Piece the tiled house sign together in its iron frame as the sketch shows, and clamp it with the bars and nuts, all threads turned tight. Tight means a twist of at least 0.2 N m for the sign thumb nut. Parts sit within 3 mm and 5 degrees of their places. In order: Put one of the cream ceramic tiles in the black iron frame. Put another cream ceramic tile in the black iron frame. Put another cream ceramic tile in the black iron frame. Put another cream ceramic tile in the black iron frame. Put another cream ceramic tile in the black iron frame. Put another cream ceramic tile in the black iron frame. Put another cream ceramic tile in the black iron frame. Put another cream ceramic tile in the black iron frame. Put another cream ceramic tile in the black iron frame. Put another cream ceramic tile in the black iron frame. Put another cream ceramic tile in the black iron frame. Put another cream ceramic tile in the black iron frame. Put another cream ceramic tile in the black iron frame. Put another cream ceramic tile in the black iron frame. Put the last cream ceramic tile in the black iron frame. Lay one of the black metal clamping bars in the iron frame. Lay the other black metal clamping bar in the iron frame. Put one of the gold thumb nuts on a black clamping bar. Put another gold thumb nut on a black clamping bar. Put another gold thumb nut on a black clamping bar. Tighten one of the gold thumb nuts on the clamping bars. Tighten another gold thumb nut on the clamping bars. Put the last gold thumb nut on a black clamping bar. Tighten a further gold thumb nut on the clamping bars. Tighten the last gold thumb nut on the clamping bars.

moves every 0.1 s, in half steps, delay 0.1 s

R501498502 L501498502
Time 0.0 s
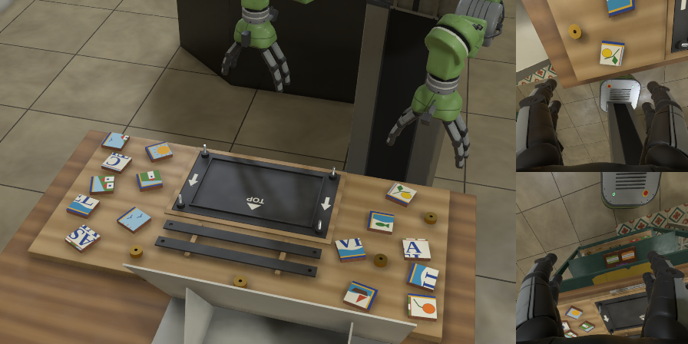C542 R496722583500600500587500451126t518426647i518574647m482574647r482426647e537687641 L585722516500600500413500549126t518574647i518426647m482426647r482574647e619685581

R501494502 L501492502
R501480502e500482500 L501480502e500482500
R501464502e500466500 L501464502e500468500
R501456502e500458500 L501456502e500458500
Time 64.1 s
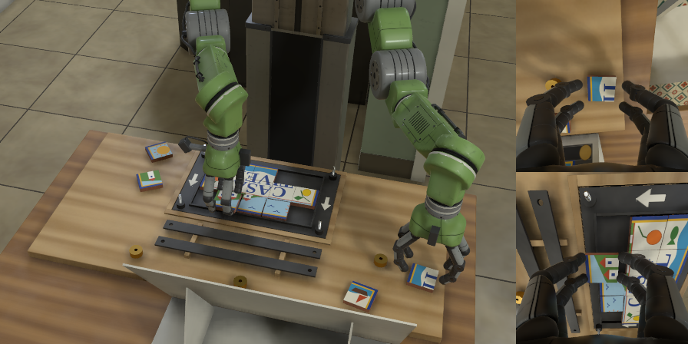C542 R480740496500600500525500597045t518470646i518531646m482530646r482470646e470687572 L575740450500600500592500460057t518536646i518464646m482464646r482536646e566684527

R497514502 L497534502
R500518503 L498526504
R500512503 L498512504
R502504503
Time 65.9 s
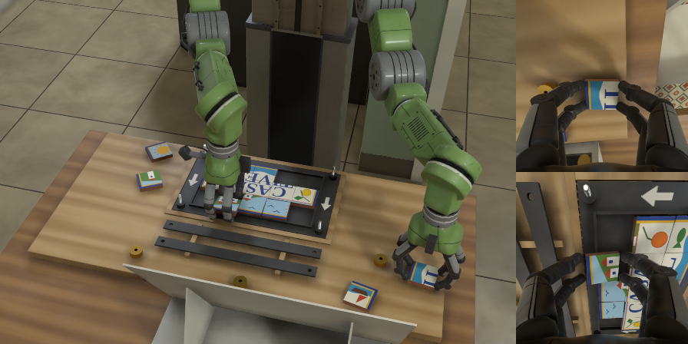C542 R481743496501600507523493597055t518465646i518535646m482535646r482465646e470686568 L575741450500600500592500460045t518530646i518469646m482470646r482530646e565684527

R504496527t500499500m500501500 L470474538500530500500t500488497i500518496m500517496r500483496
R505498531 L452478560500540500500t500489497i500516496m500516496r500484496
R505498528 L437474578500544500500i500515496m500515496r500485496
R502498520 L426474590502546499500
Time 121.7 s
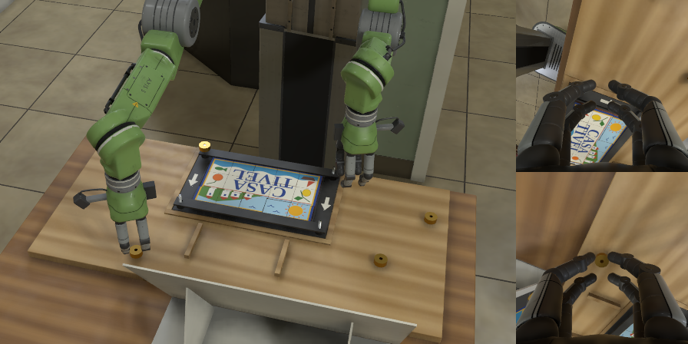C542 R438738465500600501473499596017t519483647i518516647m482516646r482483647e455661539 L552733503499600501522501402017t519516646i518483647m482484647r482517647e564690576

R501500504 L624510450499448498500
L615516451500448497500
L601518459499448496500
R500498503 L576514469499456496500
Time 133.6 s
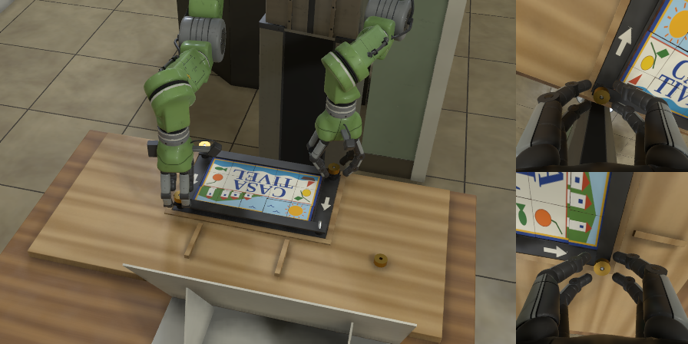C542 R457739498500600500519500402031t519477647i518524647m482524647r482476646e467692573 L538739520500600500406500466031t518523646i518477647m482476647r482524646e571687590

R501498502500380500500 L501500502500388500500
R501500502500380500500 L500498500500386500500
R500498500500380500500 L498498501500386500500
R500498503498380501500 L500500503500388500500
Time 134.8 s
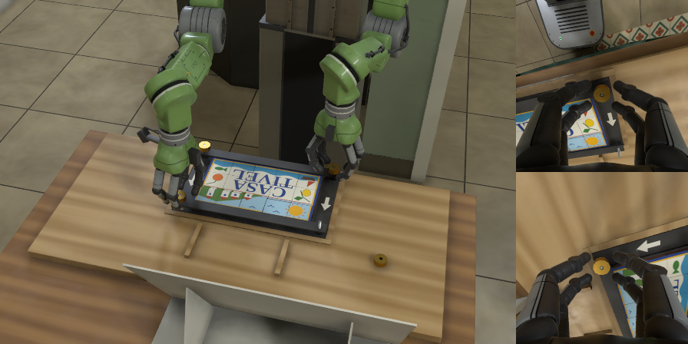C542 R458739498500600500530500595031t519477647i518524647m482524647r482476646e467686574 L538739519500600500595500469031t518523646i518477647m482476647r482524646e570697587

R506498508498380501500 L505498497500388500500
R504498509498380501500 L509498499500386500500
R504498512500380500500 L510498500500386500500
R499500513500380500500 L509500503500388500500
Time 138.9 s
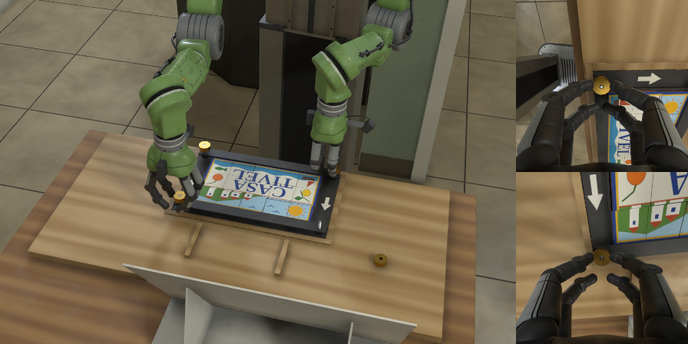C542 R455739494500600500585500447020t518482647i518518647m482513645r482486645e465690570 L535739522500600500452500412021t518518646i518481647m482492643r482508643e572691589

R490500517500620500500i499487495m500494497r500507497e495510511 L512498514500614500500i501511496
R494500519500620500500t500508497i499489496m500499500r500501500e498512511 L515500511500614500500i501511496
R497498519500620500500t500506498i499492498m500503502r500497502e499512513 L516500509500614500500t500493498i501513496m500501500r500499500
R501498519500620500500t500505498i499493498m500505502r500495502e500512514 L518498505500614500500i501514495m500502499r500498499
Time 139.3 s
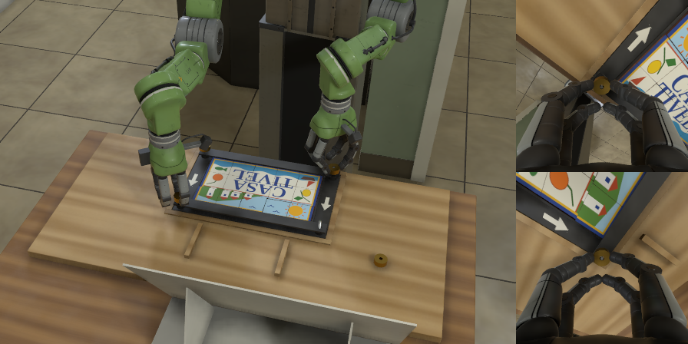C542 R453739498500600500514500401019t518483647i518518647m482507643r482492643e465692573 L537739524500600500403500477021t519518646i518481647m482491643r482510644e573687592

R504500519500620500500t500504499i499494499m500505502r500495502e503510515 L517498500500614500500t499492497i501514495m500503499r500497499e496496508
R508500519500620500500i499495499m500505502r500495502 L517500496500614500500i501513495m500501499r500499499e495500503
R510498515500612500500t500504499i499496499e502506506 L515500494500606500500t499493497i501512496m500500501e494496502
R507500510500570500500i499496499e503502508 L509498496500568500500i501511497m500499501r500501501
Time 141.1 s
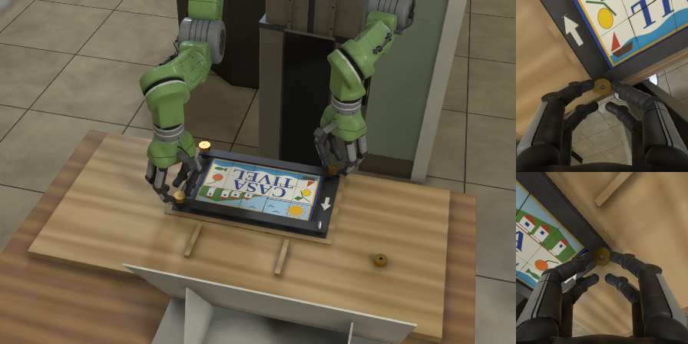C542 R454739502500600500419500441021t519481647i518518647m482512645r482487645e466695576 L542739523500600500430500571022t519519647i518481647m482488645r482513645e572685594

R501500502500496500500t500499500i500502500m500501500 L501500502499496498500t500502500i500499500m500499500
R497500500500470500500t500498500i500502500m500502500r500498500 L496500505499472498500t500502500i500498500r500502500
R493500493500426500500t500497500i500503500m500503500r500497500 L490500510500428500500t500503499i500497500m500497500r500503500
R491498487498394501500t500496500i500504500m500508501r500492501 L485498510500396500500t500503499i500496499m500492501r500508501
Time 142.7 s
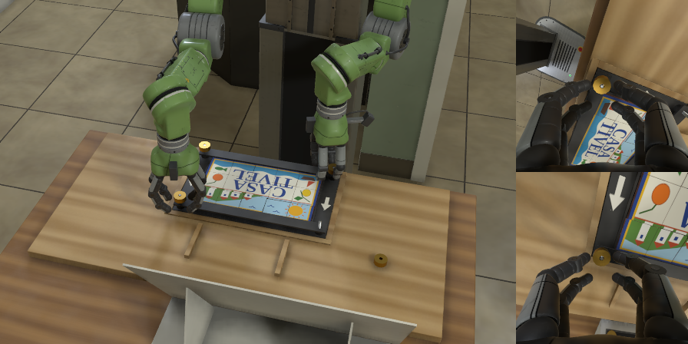C542 R458740494500600500597500526032t518476647i518524647m482523647r482477647e467687570 L534739519500600500532500405031t519524647i518477647m482477646r482523647e569697584

R514498512500382500500 L511500488500386500500
R511500516500382500500 L513498491500386500500
R510498518500382500500 L515498494500384500500
R507500520500380500500 L518500497500384500500
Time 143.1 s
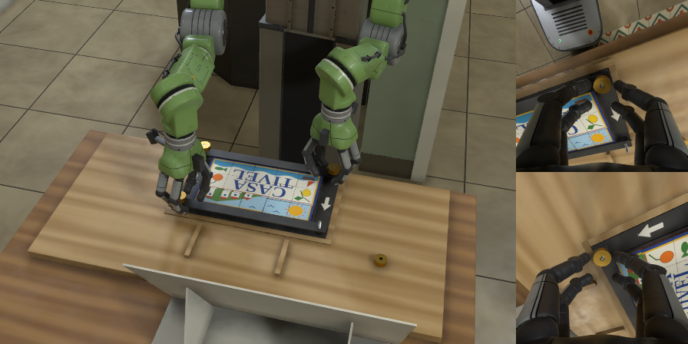C542 R461740496500600500543500590032t518476647i518524647m482523647r482477647e468686573 L537739516500600500592500461031t519524647i518477647m482477646r482523647e568700583

R501498519500380500500 L518500502500384500500
R497500519500382500500 L516500506500386500500
R494498519500380500500 L516500509500386500500
R490498517500380500500 L515498511500386500500
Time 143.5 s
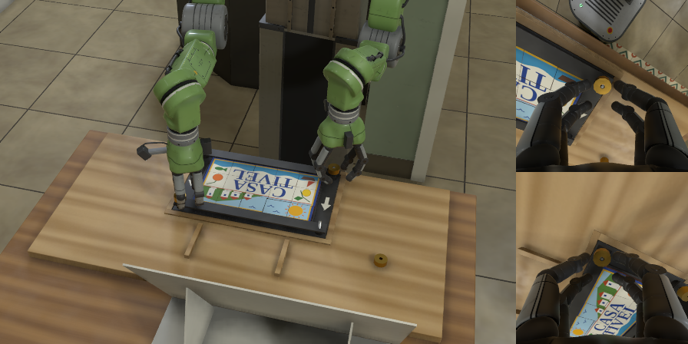C542 R461740500500600500459500591032t518476647i518524647m482523647r482477647e468685577 L540739516499600500590501543031t519524647i518477647m482477646r482523647e568702585

R486498515500382500500 L513498515500384500500
R484500511500382500500 L509500516500384500500
R484500509500380500500 L505500518502384499500
R482500503500380500500 L502500520502386499500
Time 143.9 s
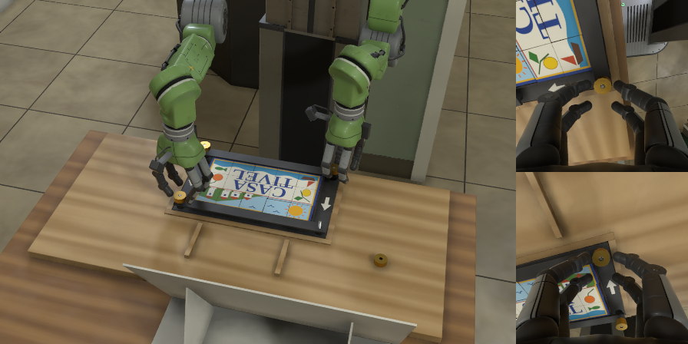C542 R458740502500600500404500527032t518476647i518524647m482523647r482477647e467682579 L543739519500600500528500596031t519524647i518477647m482477646r482523647e569703587

R483498500500382500500 L498500518500386500500
R486498498500408500500 L498500514500410500500
R494498499500452500500 L499500508500454500500
hold
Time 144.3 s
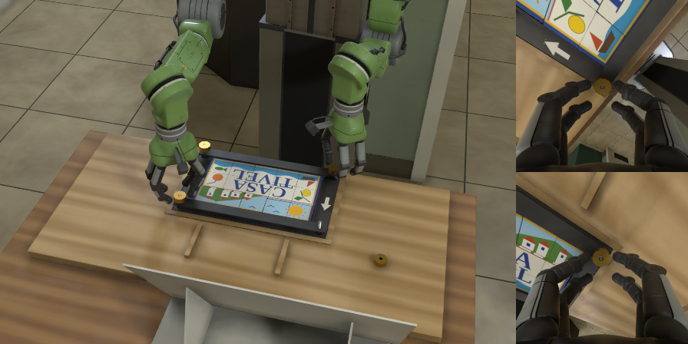C542 R455740502500600500411500455032t518476647i518524647m482523647r482477647e467680578 L542739522500600500458500591031t519524647i518477647m482477646r482523647e570703589

hold
hold
R500500503500502500500t500506500i500494500m500495500r500505500 L501498502500502500500t500494500i500506500m500504500r500495500
R500500503500504500500 L500498503500504500500
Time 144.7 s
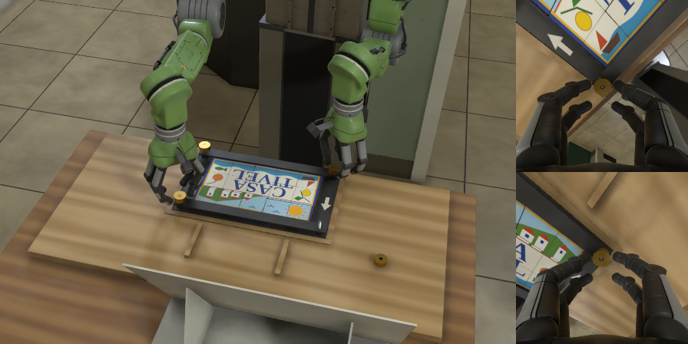C542 R455740502500600500411500454030t518477647i518523647m482523647r482478647e467680578 L542739522500600500457500590030t519523647i518477647m482477646r482523647e570703589

R501498502500506500500t500506500i500494500m500495500r500505500 L500500503500506500500t500494500i500506500m500504500r500495500
R501498502498506501500t500503499i500496499m500497499r500503499 Lm500504500r500496500
R501498502498506501500t500509496i500489495m500490496r500510496 L501500502500504500500t500492497i500512496m500510497r500490497
R501498502499512498500t501512495i500484493m500486494r500514494 L500498500500512500500t500486494i500522491m500519493r500481492
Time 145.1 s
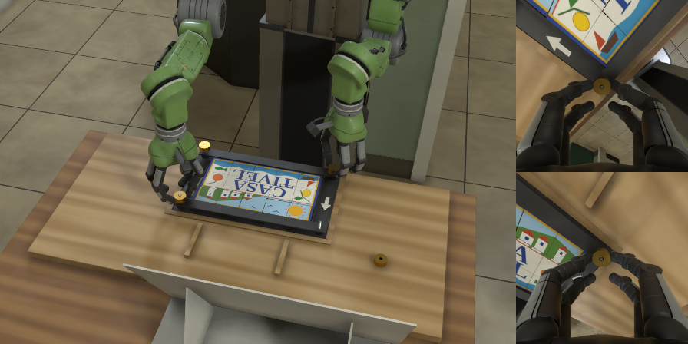C542 R455740502500600500410500457022t518481647i518518647m482517646r482484646e467680578 L542739522500600500460500592021t519518647i518481647m482483646r482516646e570703589

R507498503499550498500i500486494r500512495 L501498494500550500500t500485493i500522490m500518492r500482491
R515498504500592500500t501512496i500484494m500491497r500508497 L502498486500590500500t500489496i500517493m500507497r500492497
R518496502500614500500t500513495i500484494r500505499 L500498483500610500500t500492497i500513495m500498501r500501501
R519498496500620500500t500513495i500483494m500495499 L496498483498614501500t500494498i500510497m500496502r500504502
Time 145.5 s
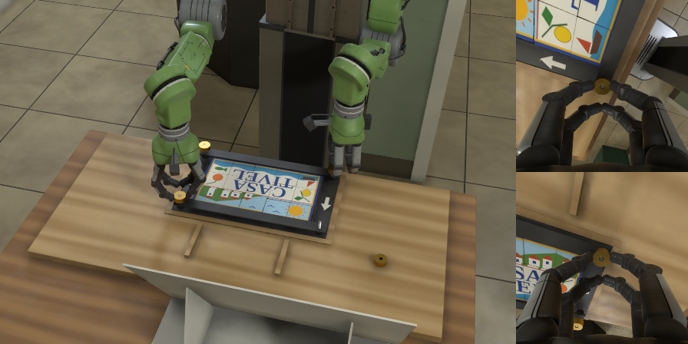C542 R458740503500600500401500512020t519482647i518518646m482506642r482493642e467682579 L543740520500600500514499599019t519517647i518483646m482493642r482506642e569703587

R517498493500620500500 L492498486498616501500t500495498i500508497m500495502r500505502
R516498491500620500500t500510496i500485494m500498499r500502499 L491498487500616500500t500495498i500506498m500495502r500506502
R512498489500620500500t500509497i500487496m500501500r500499500 L488498489500616500500t500496498i500505498m500495501
R510498486500618500500t500507498i500489497m500503501r500498501 L485498493500614500500t500494498i500507498m500498500r500502500
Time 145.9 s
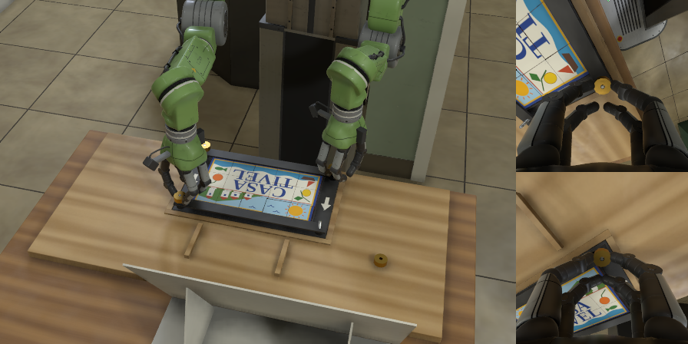C542 R461740500500600500445500584020t518482646i518518646m482507643r482493643e468685577 L541740517500600500583500555020t519518647i518482647m482487645r482512644e568702584

R506498484498618501500t500506498i500491497m500503501r500497501 L483498497500614500500t499492497i500510496m500502499r500497499
R501498484498620501500m500503501r500497501 L483498500500616500500t499488496i500514495m500508497r500492497
R497498485499620498500t500505498i500491497m500503501r500497501 L482498503498616501500t499487495i500517493m500510496r500490496
R494498485499618498500i500492497r500497501 L485498506498614501500t500486495i500518493m500509496r500491496
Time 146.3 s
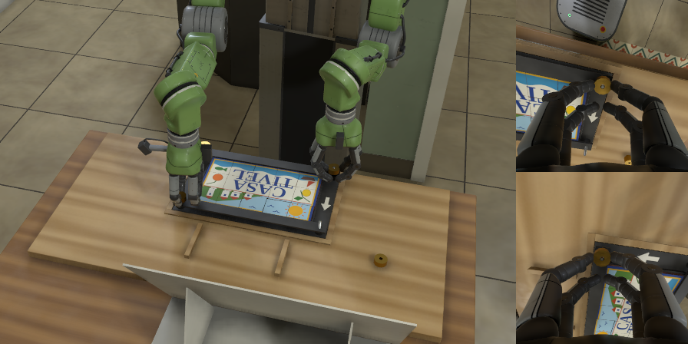C542 R461740497500600500529500596021t518482647i518519647m482510644r482490644e468687573 L537740516500600500597500475019t518518647i518483646m482492642r482506642e568700583

R491498487500618500500t500506498i500490497m500501500r500499500 L484498509500614500500t500488496i500516494m500504499r500496499
R488498489500620500500t500507497i500489496m500498499r500502499 L486498512500614500500t500490496i500514495m500501500r500499500
R484498491500620500500t500509497i500487496m500496499r500504499 L489498515500616500500t500491497i500512496m500499501r500501501
R484498494500620500500i500486495m500496499r500504499 L493498517500616500500t500493498i500510497m500497501r500503501
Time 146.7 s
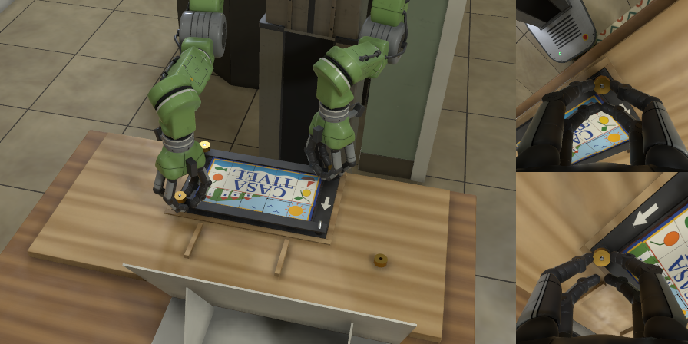C542 R459740494500600500592500539020t518482647i518518647m482510643r482491643e467688570 L535740518500600500546500411019t519517647i518482647m482492643r482506643e569698584

R483498500500618500500t500510497m500496499r500504499 L495498518500614500500t500494499i500508498m500496502r500505502
R482498503500618500500t500509497m500499499r500502499 L499498520500614500500t500495499i500507498m500495502r500505502
R483498507500620500500t500508497i500489496m500501500r500499500 L504498519500616500500t500496499i500506498m500495502r500505502
R485498510500620500500t500506498i501491497m500503501r500497501 L507500517500616500500t499497498i500505498m500495501r500505501
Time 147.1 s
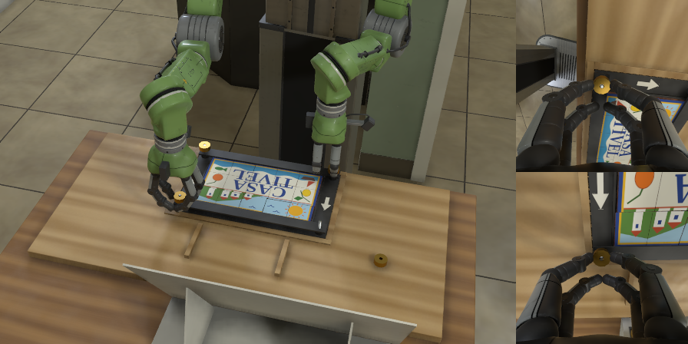C542 R455740494500600500589500455020t518482647i518518647m482508643r482493643e466689570 L534739522500600500464500407020t519517647i518481647m482488645r482511645e571694587

R488498514500618500500t500505498i501493498m500504502r500495502 L510500515500614500500m500496501r500504501
R489498515500618500500m500504502 L512500514500614500500t499498499i500505499m500497501r500503501
R493498517500618500500t500506498m500502501r500498501 L515498511500614500500t500496499i500507498m500501500r500499500
R497498519500620500500t500507498i501491497m500499500r500501500 L517498507500616500500t500493498i500513496m500506498r500494498
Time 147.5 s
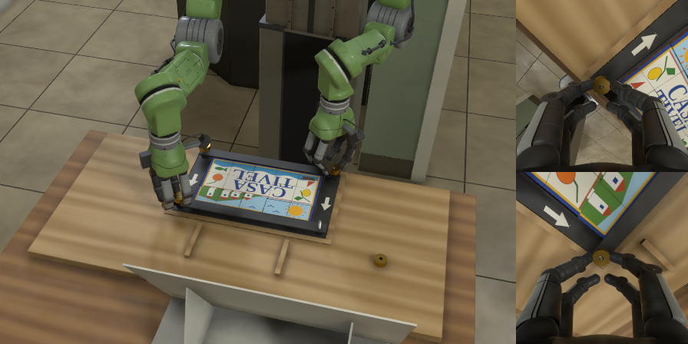C542 R453740497500600500524500403021t518481647i518518647m482511644r482489645e465692572 L537740524500600500407500464021t518518647i518481647m482484646r482515646e573691591

R501498519500620500500t500508497i501490496m500498499r500503499 L518500505500616500500t500490496i500516494m500510496r500490496
R504498519500620500500 L517500500500616500500t500491497i500515495m500508497r500492497
R508498519500618500500r500501499 L517498496500614500500t500492497i500512496m500502499r500498499
R510498515499610498500i500491497 L515498494500608500500t500494498i500510496m500497501r500503501
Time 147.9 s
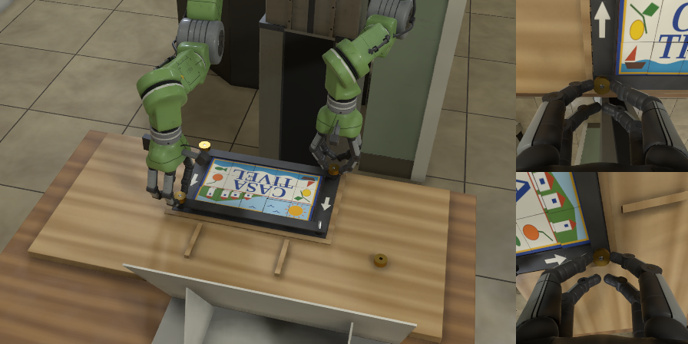C542 R453740501500600500441500419020t518482647i518518647m482510644r482491644e466695575 L540740524500600500411500546019t518517647i518482647m482492643r482507643e573687594

R509498509499570498500 L509498496500568500500t500495498i500508497m500495502r500505502
R502498503500528500500i500489497m500499500 L504498499500526500500t500496499i500506498m500494502r500506502
Rt501508497i500488496m500498499r500501499
Rt501509497r500502499 Lt500494498i500508497m500499500r500501500
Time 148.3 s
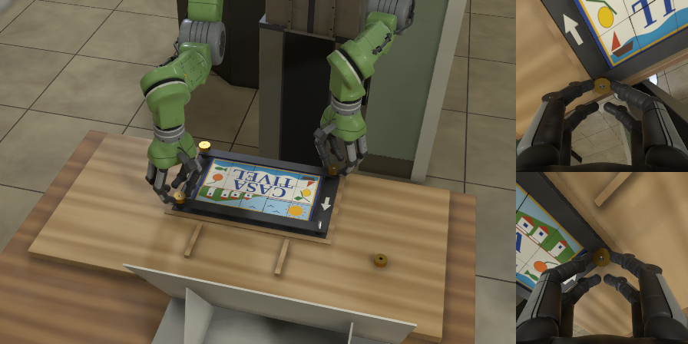C542 R454740502500600500419500442020t518481647i518517647m482509643r482491643e466695576 L542740523500600500430500571020t518518647i518482647m482486645r482512645e572685594

Rt500507498i500492497r500501500 Lt500495498i500507498m500501500r500499500
R501498502500498500500t500502499i500497499m500501500 L498500501498498501500t500498500i500502500
R501498502500496500500t499499500i500501500m500502501r500498501 L498500501498496501500t500501500i500499500m500500499r500500499
R501498502500494500500t500499500i500501500m500503501r500497501 L501498502500494500500t500502500i500499500m500498500r500502500
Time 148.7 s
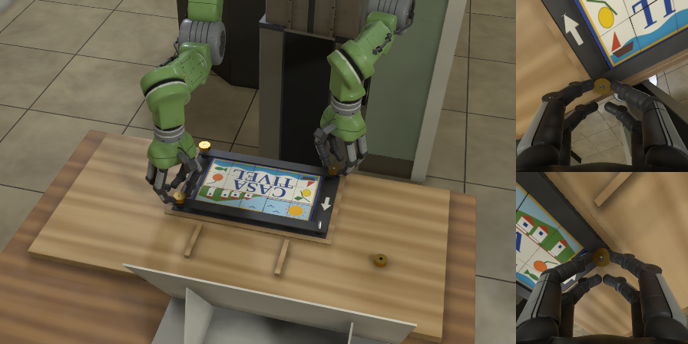C542 R454740502500600500419500441022t518480647i518518647m482509643r482492643e466695576 L541740523500600500428500570021t518518647i518481647m482487644r482512644e572685594

R498498501500488500500t500498500i500502500m500503501r500496501 L500500503500488500500t500502499i500498499m500497500r500503500
R495500496500450500500t500497500i500502500m500504500r500496500 L493500505500450500500t500503500i500497500m500496501r500504501
R490500490500406500500t500496500i500504500m500508501r500493501 L487500509500410500500t500504500i500495500m500494501r500507501
R492498486500384500500t500498500m500509502r500491502 L484500509500390500500i500497500m500494501r500507501
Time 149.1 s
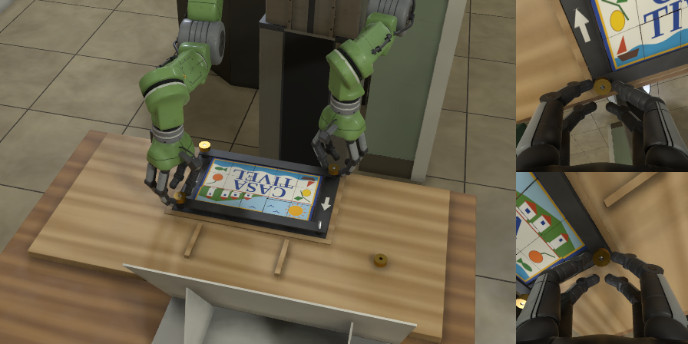C542 R453740500500600500446500416028t518477647i518521647m482513644r482487644e466694575 L540740524500600500409500541028t518522647i518478647m482483645r482516645e573687593

R494498485500382500500m500509502r500491502 L483498504500386500500m500494502r500507502
R499498484500382500500m500506502r500493502 L484498501500384500500
R503498483500380500500m500504501 L484500499500384500500m500497501r500503501
R507498485500380500500 L484500494500384500500
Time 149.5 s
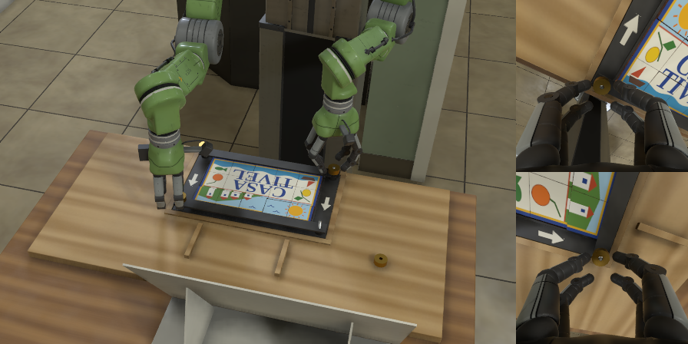C542 R453740496500600500529500404031t518476647i518523647m482522646r482478646e465692571 L537740524500600500409500459031t518524647i518477647m482478647r482522646e573691591

R511498488500380500500 L486498490500384500500
R513500491500382500500r500499500 L489498488500384500500r500501500
R514498492500382500500 L494500487500384500500
R517498496500382500500 L497500485500386500500
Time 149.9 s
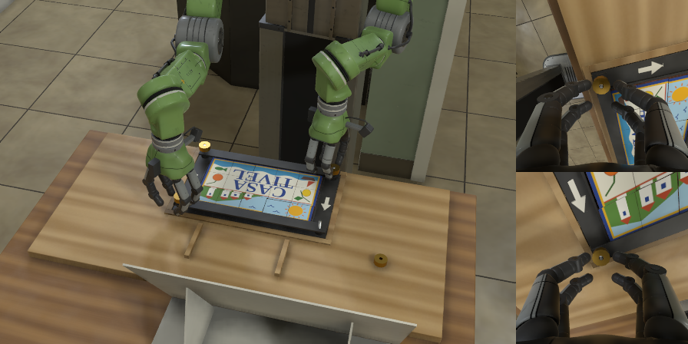C542 R455740494500600500592500461031t518476647i518523647m482523646r482477646e466689569 L534740521500600500470500404031t518524647i518477647m482477647r482523647e571695587

R519498499499380498500 L499498484500386500500
R518500505497380500500 L502498486500384500500
R517498507498380501500 L505498487500384500500
R516500513500380500500 L511500488500384500500
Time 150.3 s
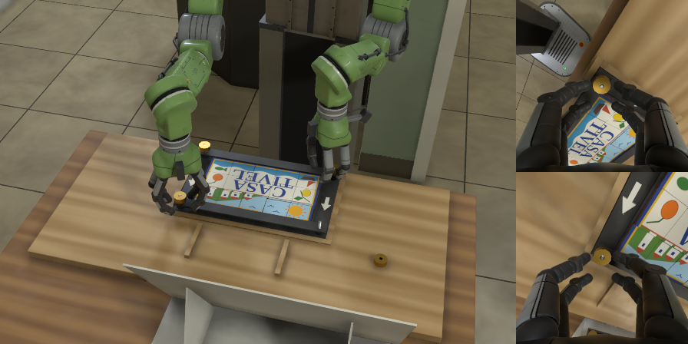C542 R459740494500600500589500546031t518476647i518523647m482523646r482477646e467688570 L535740518500600500552500415031t518524647i518477647m482477647r482523647e569698584

R515498514500382500500 L513500491500386500500
R511500516500382500500e504490517 L514500492500386500500
R508498519500380500500e504486517 L517498496500384500500
R502498520500380500500 L517498500500384500500
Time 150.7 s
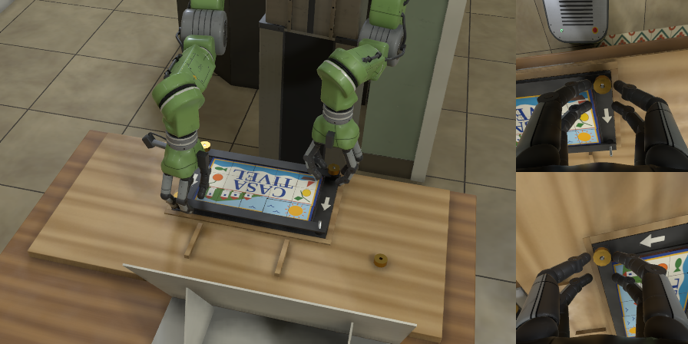C542 R461740497500600500522500597031t518476647i518523647m482523646r482477646e468686573 L538740516500600500598500482031t518524647i518477647m482477647r482523647e568700583

R499500520498380501500 L517500503500386500500
R494500519498382501500 L516500506499386498500
R491500519500382500500 L516498509499386498500
R489498515500380500500 L515498514500384500500
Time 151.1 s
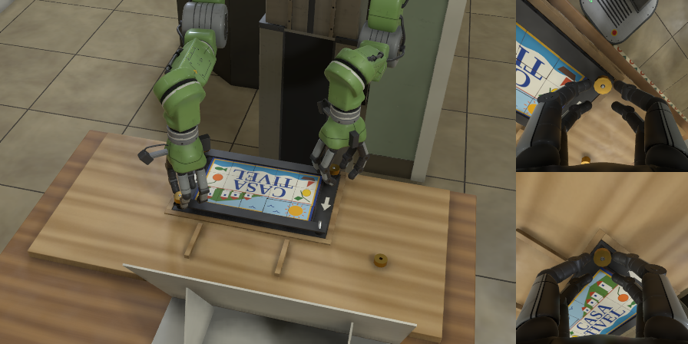C542 R460740501500600500439500580031t518476647i518523647m482523646r482477646e468685577 L541740517500600500579500562031t518524647i518477647m482477647r482523647e568701585

R486498512500380500500 L511500516500384500500
R484498509500382500500 L507500517500384500500
R483500507500382500500 L504500519500386500500
R481498501498380501500 L499498520500386500500
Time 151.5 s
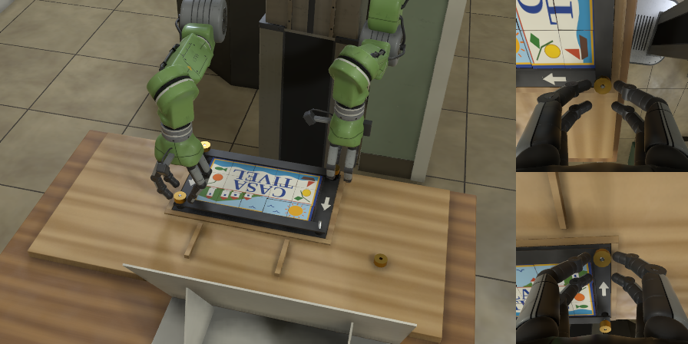C542 R457740502501600500400501505031t518476647i518523647m482523646r482477646e467682579 L543740520500600500506500600031t518524647i518477647m482477647r482523647e569702588

R483498500498388501500 L498500518500394500500
R490498500500428500500 L498500511500430500500
hold
L500498503500496500500
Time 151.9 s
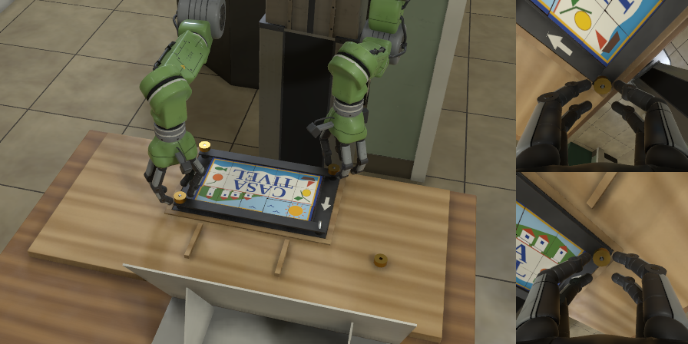C542 R455740502501600500412501453031t518476647i518523647m482523646r482477646e466680578 L542740522500600500456500590031t518524647i518477647m482477647r482523647e570703589

hold
Rt500504499i500496499m500498500r500502500 Lt500496500i500503500m500503500r500497500
Rt500506499i500494499m500496500r500505500 L500500500500502500500t500494500i500505500m500505500r500495500
R500498503500504500500t500505500i500495500 L498500501500504500500t500494500i500505500
Rt500504500i500496500m500496500r500505500 L498500501500506500500t500496500i500505500m500505500r500495500
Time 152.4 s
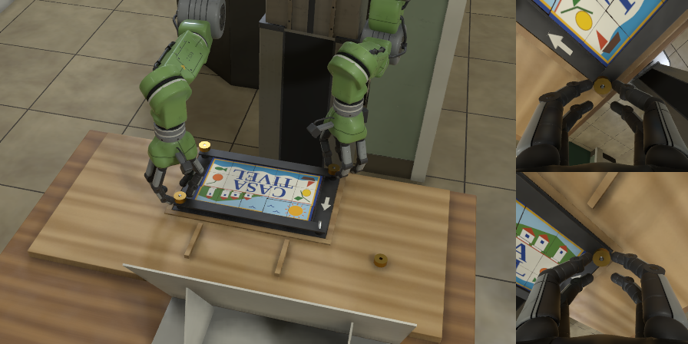C542 R455740502501600500411501454024t518480647i518520646m482520646r482480646e467680578 L542740522500600500457500590024t518520647i518480647m482480647r482520647e570703589

R500500500498506501500t500505498i500493498m500493498r500507498 L501498502500506500500t500493497i500509497m500508497r500492497
Rt500517492i500476489m500477490r500523490 L501498502500504500500t500488495i500517493m500515494r500485494
R501500502500512500500t501527486i500463479m500466480r500534480 L500500500500512500500t500487494i500519492m500515493r500484493
R508498504500552500500t501525488i500467482m500474485r500527485 L501500494500550500500t500488495i500517493m500509496r500491496
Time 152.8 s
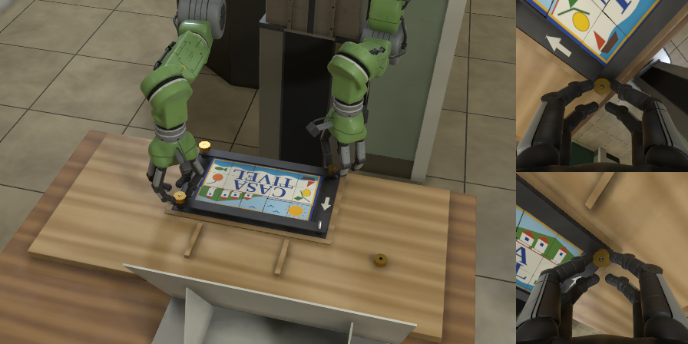C542 R455740502500600500409500459019t518482646i518517646m482505641r482495641e467680578 L542740522500600500462500593020t519518646i518482646m482493642r482507642e570703589

R515498507500594500500t500524489i500469484m500482491r500518490 L504498488498590501500t500487496i500517494m500505499r500495499
R518498505500614500500t500522491i500472486m500485493r500515493 L501498484498610501500m500504499
R520498501500620500500t499520492i500473487m500487494r500514494 L497498482500616500500t500486495i500518493m500505498r500495498
R518498497500620500500t500518492i500474488m500488494r500512494 L494498485500616500500t500486495i500517494m500504498r500496498
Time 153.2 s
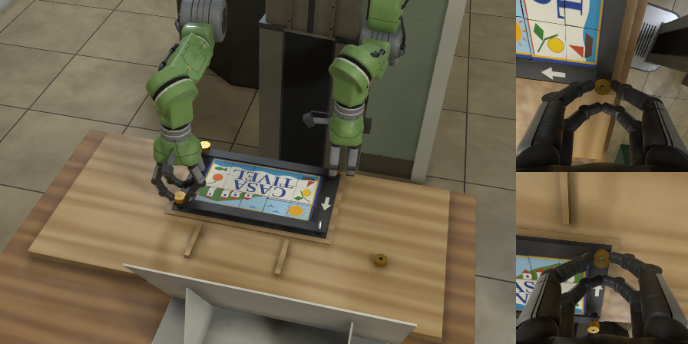C542 R458740502500600500406500533018t519483646i518517646m482505641r482495642e468683578 L542740519500600500534500594020t519518647i518483646m482494642r482506642e569702587

R517498493499620498500t500517493i500477490m500490496r500510495 L490498485498616501500t500489496i500513496m500501500r500499500
R515498490499618498500t500515494i500480491m500493497r500507496 L488498489498614501500t499491497i500510497m500498501r500502501
R512498486500618497500t500513495i500481493m500495498r500505498 L486498490500614500500t499492498i500507498m500496502r500504502
R509498484502618499500t500512496i500483494m500496499r500504499 L484498494500616500500t499493498i500506498m500495502r500505502
